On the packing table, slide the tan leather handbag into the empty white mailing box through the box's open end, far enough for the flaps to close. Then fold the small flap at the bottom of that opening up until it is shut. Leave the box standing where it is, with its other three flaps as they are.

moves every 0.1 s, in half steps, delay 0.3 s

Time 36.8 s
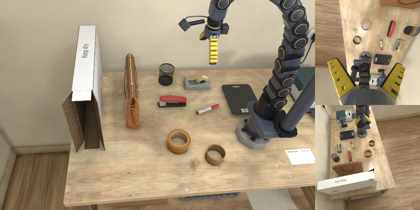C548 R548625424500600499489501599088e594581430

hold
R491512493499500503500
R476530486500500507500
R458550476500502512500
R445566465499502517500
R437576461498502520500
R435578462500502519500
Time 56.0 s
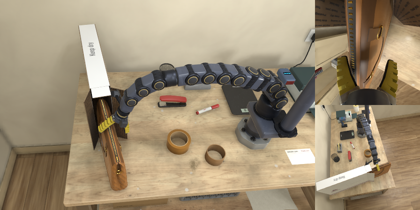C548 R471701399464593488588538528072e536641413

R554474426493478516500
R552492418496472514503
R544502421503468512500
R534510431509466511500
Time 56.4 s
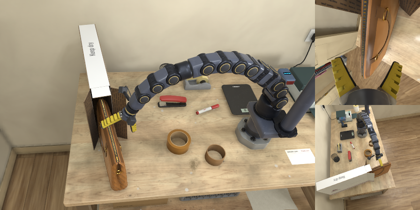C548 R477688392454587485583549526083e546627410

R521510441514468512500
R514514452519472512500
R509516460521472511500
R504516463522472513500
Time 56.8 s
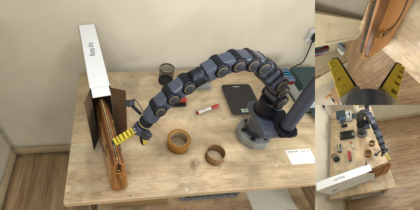C548 R488687373449582473568557546087e553624403

R501518467523474512500
R501518467523474512500
R499518468523474512500
R501516467523474512500
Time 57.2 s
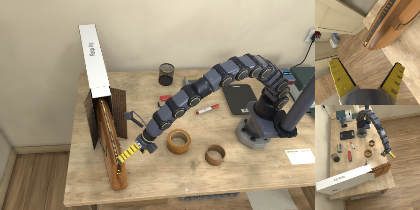C548 R490690364447581475550554567087e554627395

R502518468522474513500
R502518468523474512500
R501518467523474512500
R501518467523474512500
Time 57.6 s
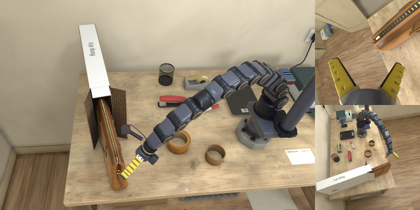C548 R490693357445581478534545583087e555632388

R502518468523474512500e503520473
R501518469522474513500
R501522467523474512500
R498528469523474512500
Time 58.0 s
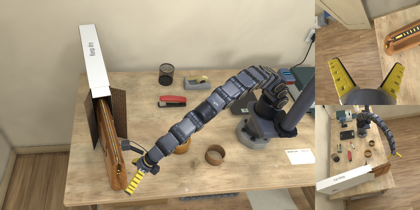C548 R490698349441579481510530595087e556637382

R494534466522474513500
R485554474518478510500
R473578481514484508500
R464582498508492505500
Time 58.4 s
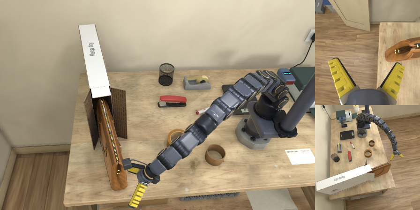C548 R490703342438576483488512599087e556643377

R462574518502500503500
R466552537501504502500
R471524550500506500500
R474504557498506501500
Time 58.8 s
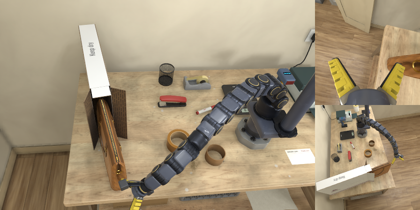C548 R484717338435575484476500597087e551661375

R475498559499508503500
R473502565500510500500
R475502564500508500500
R476500561499508503500
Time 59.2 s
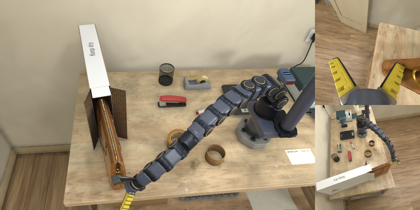C548 R479724346434574486479500598087e546665380

R474500562499508503500
R476500561499508503500
R477500563499508503500
R477500563499508503500
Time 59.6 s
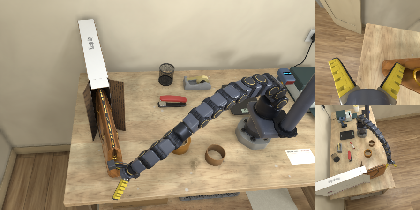C548 R472724361432573490485499599087e543663387

R475500564499508503500
R476500561498508504500
R476500561498508504500
R474502566499508503500
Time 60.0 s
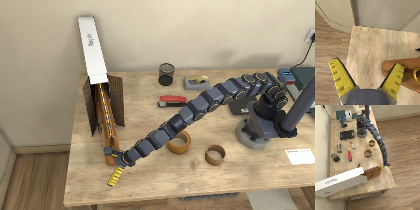C548 R468724373430571494491499600087e540662393

R474502569499510503500
R475504568499510503500
R476502565498508504500
R476504573498510504503
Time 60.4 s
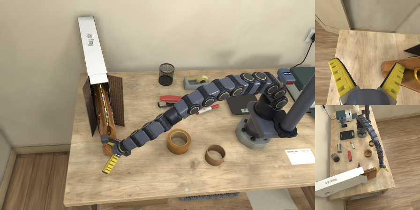C548 R462723385428569497496499600087e537663400

R476502565498508504500
R475502564498508504500
R475500564498508504500
R476502565498508504500
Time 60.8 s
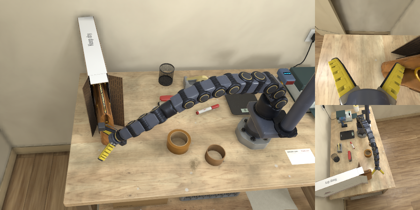C548 R457724399426567502502499600087e534664407

R476504565499508503500
R478504562499508503500
R481502553498506504500
R483500542498506504500
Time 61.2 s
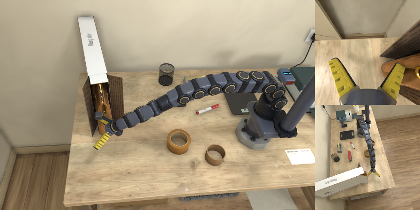C548 R452723411424565506508500600087e531666415

R489502532499504503500
R493502520
R496502514
hold
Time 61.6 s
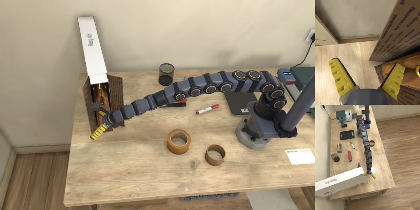C548 R448723422423563510513500599088e529670422

hold
R498502508
R496502516
R494502525
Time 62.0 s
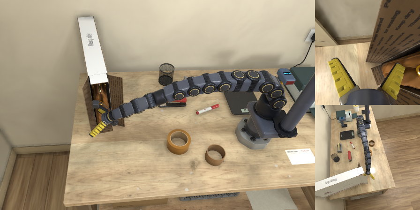C548 R447723424423563511513499599087e529671423

R494502529499502498500
R494502529
R495504524498500497500
R497504518
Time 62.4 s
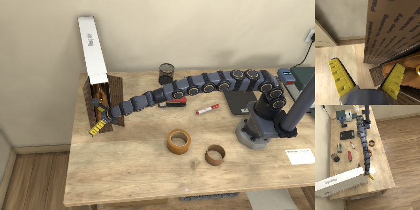C548 R446723427423563511513499599087e529671425

R496502514
R504502495497496499500
R515506477498490497500
R525508455498486497500
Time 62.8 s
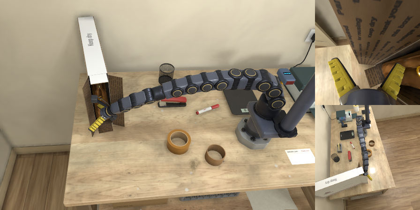C548 R445724431424564511514499599087e528673429

R531512442499484494479
R536522451497480490500
R534530468496476489460
R532540488497476488467
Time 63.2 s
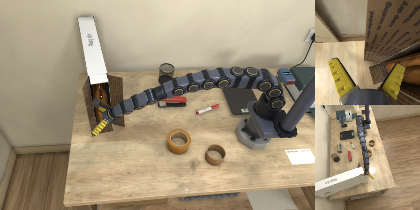C548 R449725425425566505506500600087e529671428

R526546501497478488472
R517546506497486490500
R511542503497492495500
R504534502
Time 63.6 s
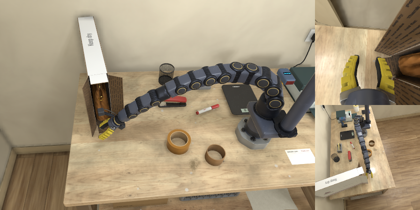C548 R455731420431572493492501600038e531671431

R503532501
R500524500
R500514500
R500506500
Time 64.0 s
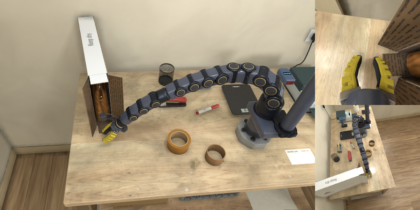C548 R458741420435575487484504599028e532680437

hold
hold
hold
hold
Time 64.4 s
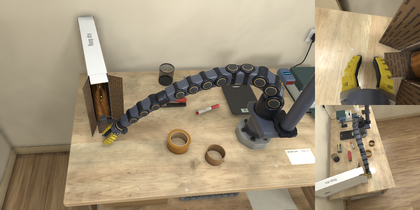C548 R458744420435575487484503599028e532683437

R500502500
R500504500
R500504500
R500504500
hold
R499504498
hold
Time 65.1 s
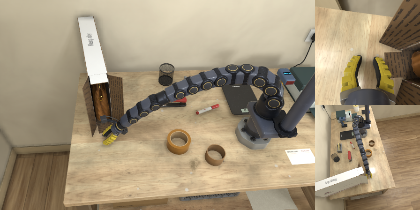C548 R458745421435575487484504599028e532684437

R500504500
hold
R500504500
R502504499
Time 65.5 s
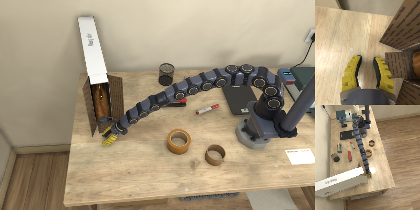C548 R458745420435575487484504599028e532685436

R502504499
R500504500
hold
R500502500
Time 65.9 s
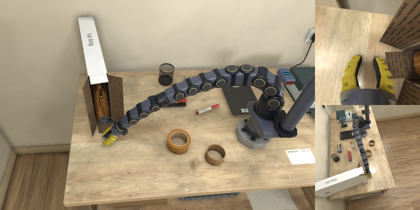C548 R458746420435575487484504599028e532685436

R500504500
R500500500
hold
hold
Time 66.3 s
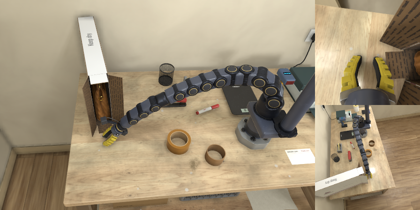C548 R458747421435574487484503599028e532686436

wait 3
R499500503
R499500505
R498500508
R497500511
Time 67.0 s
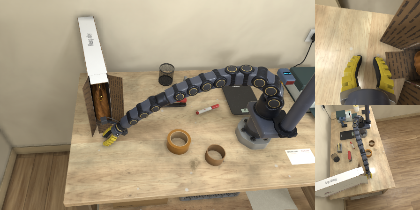C548 R458747420435575487484503599028e532686436

R496500514e498500508
R496500514e497498507
R495498512e497500507
R497496511
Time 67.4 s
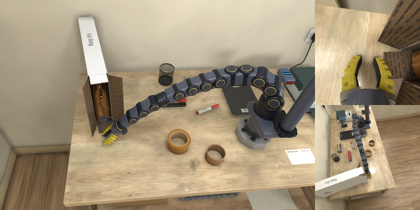C548 R457747422435575487484503599028e532686438

R498494508
R499492505
R499490503
R499490503
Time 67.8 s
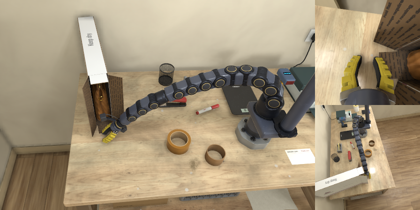C548 R457746425435575487484504599028e531686439

R498490501
R498490501
R499490503
R499490503
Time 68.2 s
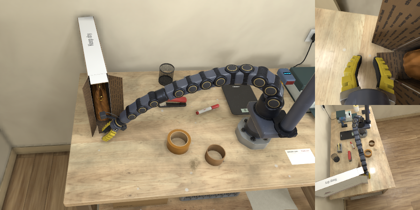C548 R456744426435575487484504599028e531684440

R499490503
R499490503
R498492504
R498492504
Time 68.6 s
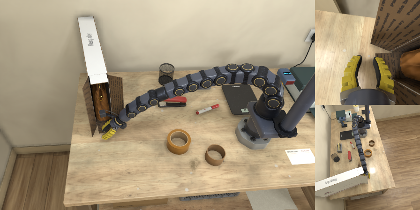C548 R456742426435575487484504599028e532683440

hold
R501498502
R501498502
hold
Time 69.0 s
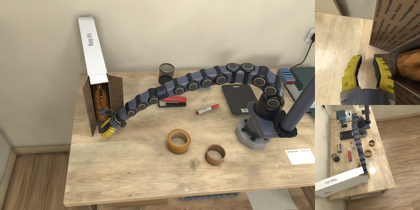C548 R456740427435575487484504599028e532682441

hold
hold
R501506495
R503512489
